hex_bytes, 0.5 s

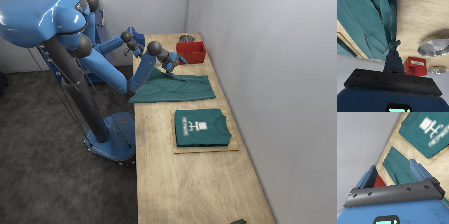R 94 742 828, 65 74 15, -44 53 -72, 91. L -144 944 1155, 55 83 -6, -3 9 100, 2. Base. Camera 1991, 2 81 58, 100 -3 0

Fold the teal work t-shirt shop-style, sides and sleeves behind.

80080080080080080006E8655D28D78CC8546EBFFF800800800
